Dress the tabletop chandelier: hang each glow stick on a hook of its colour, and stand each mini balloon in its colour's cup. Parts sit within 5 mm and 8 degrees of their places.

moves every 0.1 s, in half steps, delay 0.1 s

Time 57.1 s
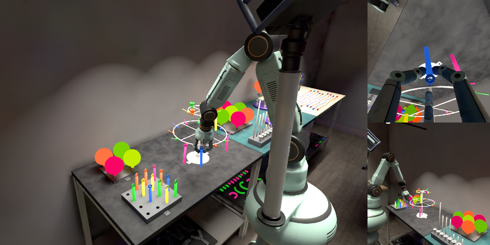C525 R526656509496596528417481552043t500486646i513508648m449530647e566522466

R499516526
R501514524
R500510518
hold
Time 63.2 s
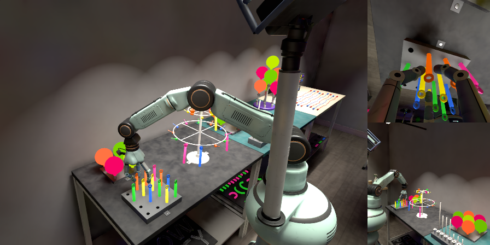C525 R450673470512599494584493554047t500484647i517509648m449530647e517568460

Ri496498499
Rt500501500
Rt500502500i497498500
R500498500t500503499
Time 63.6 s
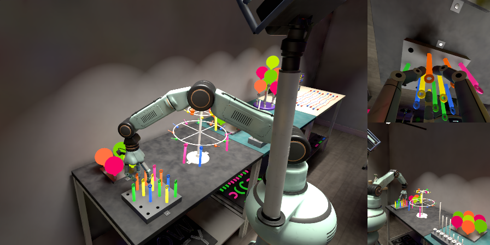C525 R450673470512599494584493554044t500486647i514508647m449530647e517568460

R499486502i497497499
R499470502t500503498i495495497
R502444501500498500500
R507420501500494500500
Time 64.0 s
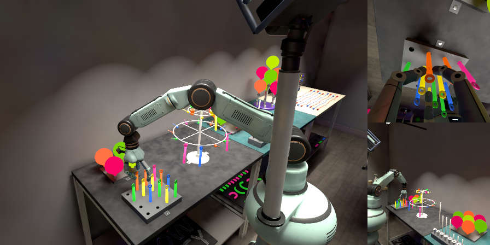C525 R450668470512599494584493554043t500487647i513508648m449530647e519564460

R521400502500482500500
R546394505498466499500
R572404508498448499500
R593426514501432498500
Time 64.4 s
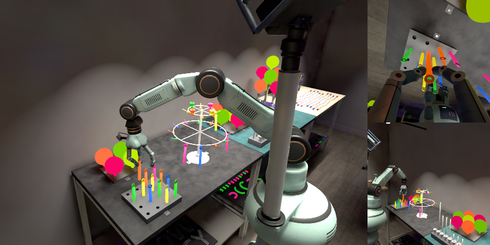C525 R455649470513599495575494565043t500486646i513508647m449530647e526552459

R611450515501418498500
R619468514500410497500
R622486517500408497500
R622498520500406497500
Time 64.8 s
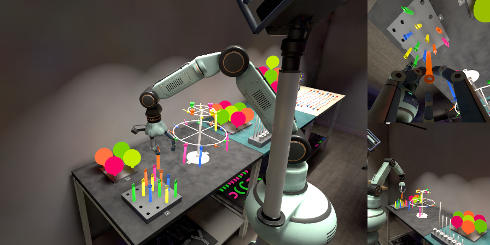C525 R478637473513599504526493596043t500486646i513508647m449530647e544533456

R622502522501408498500
R623504528501410498500
R619508535501412498500
R614510542501416498500
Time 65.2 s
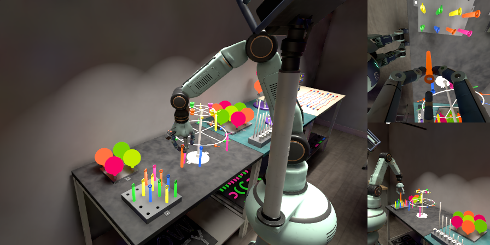C525 R505637479508599512457492590043t500486646i513508647m449530647e565520454

R612512550501418498500
R607514559501424498500
R601516570501430498500
R593518576503438497500
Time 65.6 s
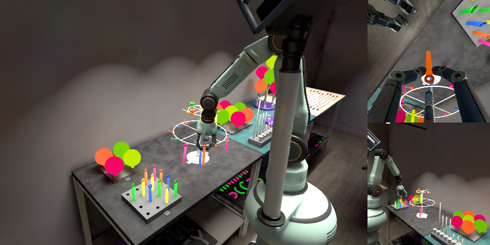C525 R532640491498599515410492543043t500486646i513508647m449530647e585514452

R583522581504446498500
R569528579503454500500
R545542564501470498500
R521550544501484498500
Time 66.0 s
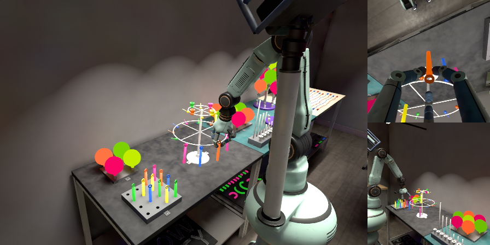C525 R548645505493599514401491508043t500486646i513508647m449530647e586514456

R502546525
R497532513
R498516506
hold
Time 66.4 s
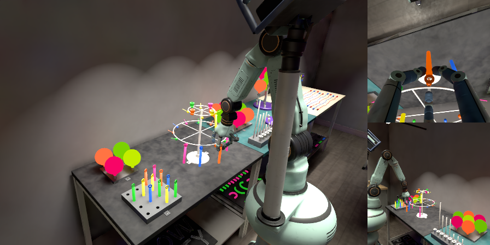C525 R550654512492599514400492501043t500486646i513508647m449530647e580518466

R500502500
hold
R500500500500498500500
R497502503497494500500
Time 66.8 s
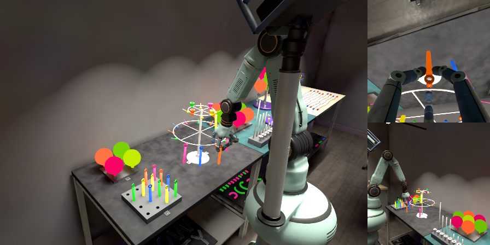C525 R550655512492599514400492501043t500486646i513508647m449530647e580518467

R496504507494490500500
R492506512496490502500
R489510517497494503500
R488514521
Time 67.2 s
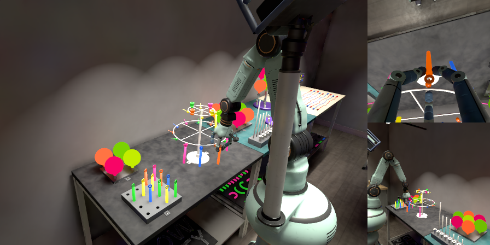C525 R549656514491599511401491495043t500486646i513508647m449530647e578520470

R488514524
R489514519
R493510515
R496506507
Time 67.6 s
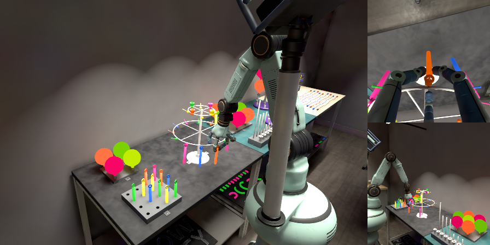C525 R546659518490599510401491495043t500486646i513508647m449530647e575522475

hold
hold
Rt500497499i503501500
hold
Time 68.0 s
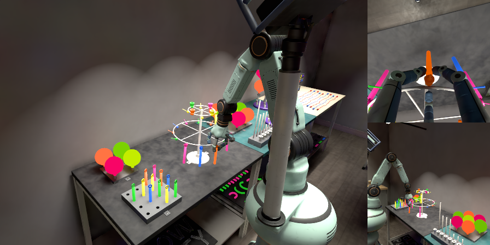C525 R546660519490599510401490495043t500486646i513508647m449530647e575523475

Rt500497499
Rt500497499i502502500
Rt500495500i502502500
Rt500494501i503501500
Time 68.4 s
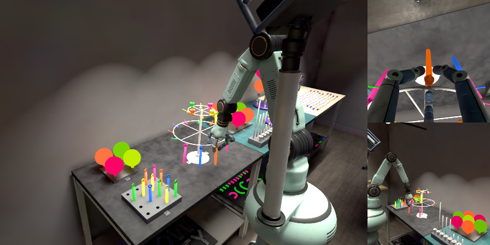C525 R546660519490599510401490495048t500482645i516510647m449530647e575523475

Rt500494502i503501500
hold
Ri503501500
Ri503501499
hold
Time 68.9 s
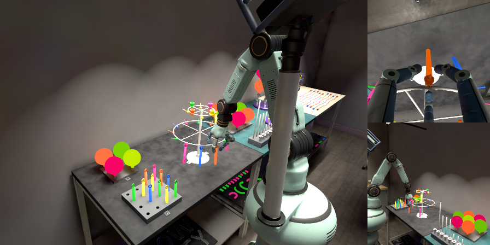C525 R546660519490599510401490495055t500476647i519511647m449530647e575523475

hold
R500486500i501501500
R498470499
R495450496
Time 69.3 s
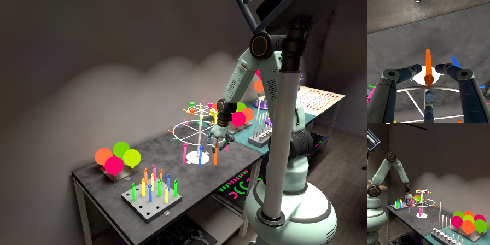C525 R546657519490599510401490495056t500475647i521512646m449530647e577521473

R486436491
R461434472500496500500
R432440450502494501500
R411456438502494501500
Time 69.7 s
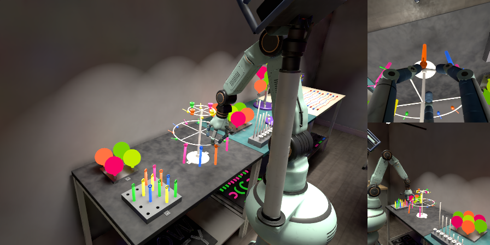C525 R540644515490599511401490493057t500475647i521512646m449530647e582516461

R399472430502492501500
R396490428502490501500
R393502425502490501500
R393512425500490503500
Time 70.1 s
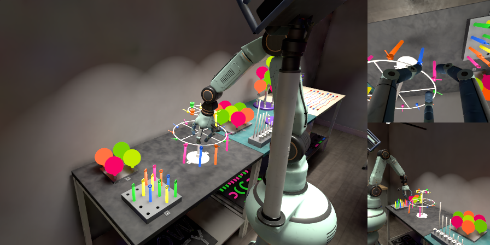C525 R521639502489599513401491488057t500475647i521512646m449530647e578516458

R396518428500490503500
R395524429502490504500
R395528429502490504500
R395532429500490503500
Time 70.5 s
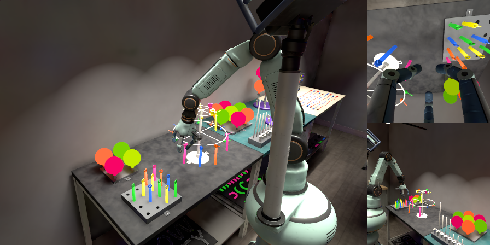C525 R498642486487598514402490481057t500475647i521512646m449530647e565521457

R396536431502490501500
R396538431503490503500
R396540431502490504500
R398542432502490504500
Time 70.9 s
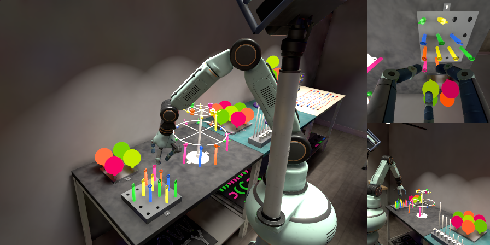C525 R474649471486598515404490473057t500475647i521512646m449530647e548529453

R401544434502490504500
R413550442502492504500
R428558452500494503500
R458562472500496503500
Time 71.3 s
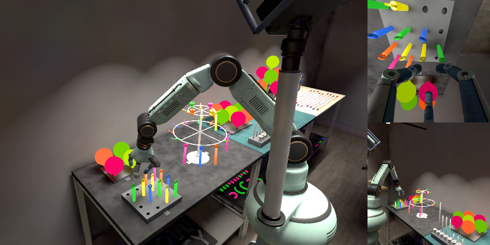C525 R451659456483597516406489466057t500475647i521512646m449530647e528546446

R482562490
R497552497
R502538501
R502520501
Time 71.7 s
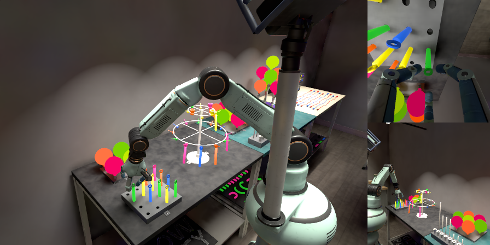C525 R447670453482597516407488465057t500475647i521512646m449530647e523552445

hold
hold
hold
Rt500503501i497499501
hold
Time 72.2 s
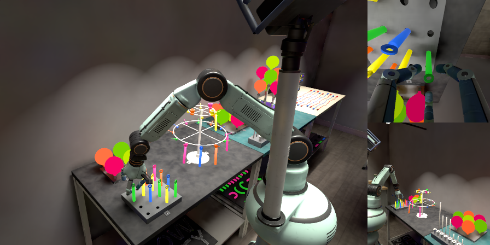C525 R447673453481597516407488465056t500476647i521512647m449530647e523554445

Rt500503501
Rt500505500i498498500
Rt500505499i498498500
Rt500506499i498498500
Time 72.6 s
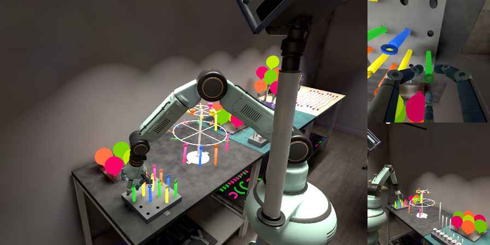C525 R447673453481597516407488465050t500481648i518510647m449530647e523554445

Rt500505499i497498500
Ri497498500
Ri497498500
Ri496498499
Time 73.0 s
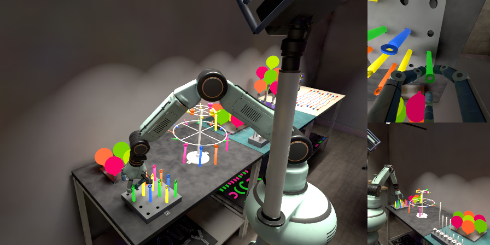C525 R447673453481597516407488465045t500486647i515509648m449530647e523554445

Ri496498499
Rt500502499i496498499
R500498500i496497498
R500486500t500503499i496496498
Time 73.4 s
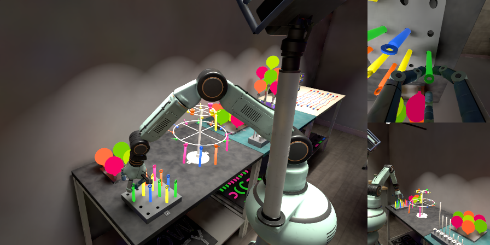C525 R447673453481597516407488465044t500486647i513509647m449530647e523553445

R500468500t500503499i495495497
R503438500i496494497
R507410501
R523392507
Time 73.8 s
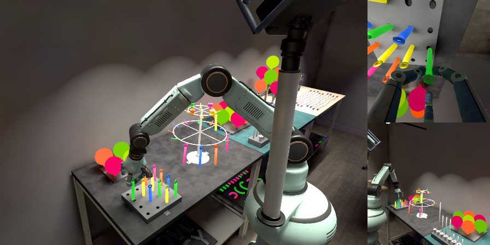C525 R448660453481597516407487465043t500486647i512508647m449530647e528546445

R542384512500498500500
R567394523
R589412528498498499500
R603438533
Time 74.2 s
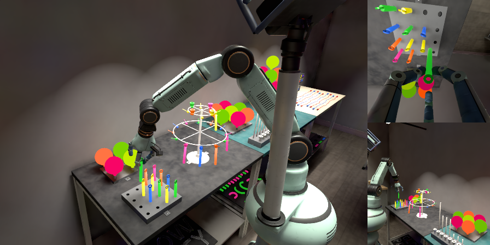C525 R462637457480597515408487464043t500486647i512508647m449530647e547529447

R615456537501498498500
R624474539501496498500
R624486542
R623496547500498497500
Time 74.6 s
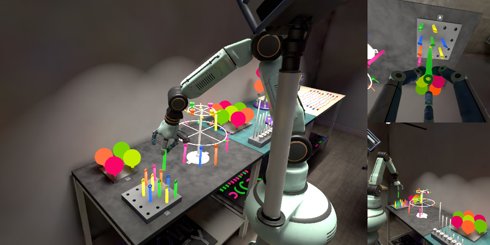C525 R485630464479597515409486462043t500486647i512508647m449530647e564520449

R619502551500496497500
R619506561
R615508566500496500500
R611512570
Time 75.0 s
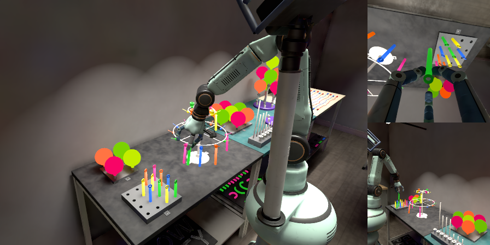C525 R511631476479597514410486460043t500486647i512508647m449530647e585514449

R607516575501496498500
R603518579
R599520584501496498500
R600524590501496498500
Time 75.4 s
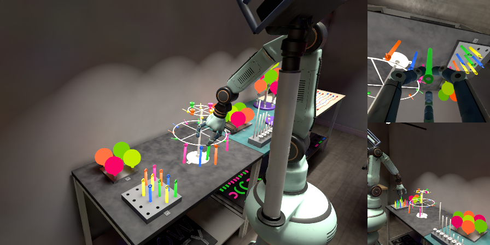C525 R537635494478597512411485456043t500486647i512508647m449530647e595512445

R597526593501496498500
R593526594
R590528595503496497500
R587532595503496497500
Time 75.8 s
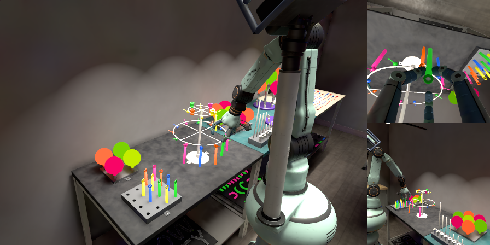C525 R555639511477597511413485454043t500486647i512508647m449530647e592513450

R575538587501496498500
R549546565
R523552541
R505548522
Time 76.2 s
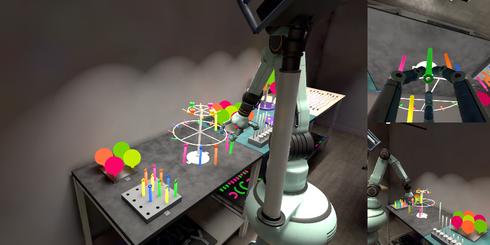C525 R568648527477597511414485451043t500486647i512508647m449530647e590517468

R495536509
R495520503
hold
hold
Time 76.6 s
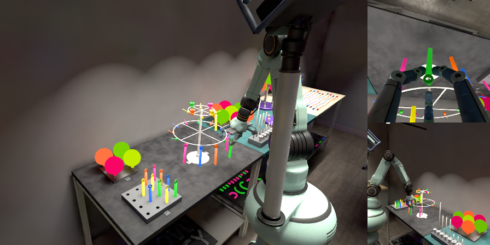C525 R568655529478597511414486451043t500486647i512508647m449530647e588520477

hold
R497502500503494497500
R493504502505486494500
R488506505505486494500
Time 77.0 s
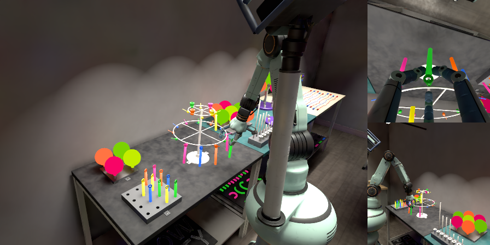C525 R567655530479597512415488448043t500486647i512508647m449530647e588520477

R484508507505488497500
R478512510504492498500
R476516513
R480516512
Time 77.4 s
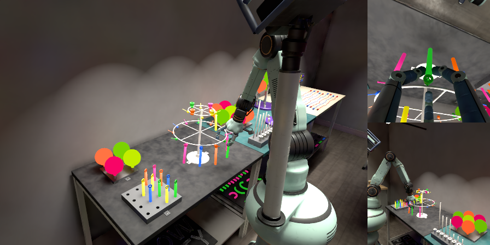C525 R563657532480597513419492441043t500486647i512508647m449530647e585522479

R484510510
R492506504
hold
R500500500
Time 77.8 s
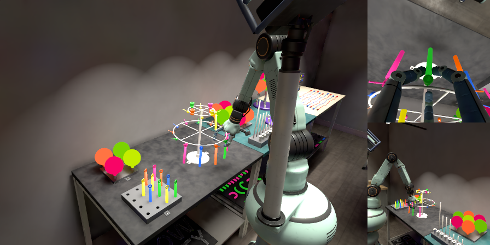C525 R560659533480597513419492441043t500486647i512508647m449530647e583524482

hold
Rt500497499i503501500m503498500
hold
Rt500497499i503502500
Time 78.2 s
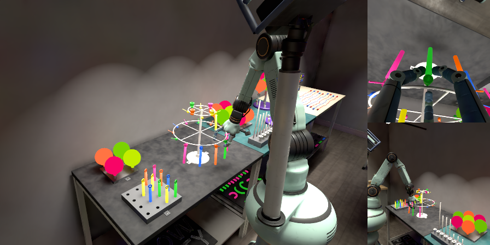C525 R560659533480597514419492441044t500484647i513508647m450529647e583524482

Rt500497499i502502500
Rt500496500i502502500
Rt500495501i503501500
Rt500494501
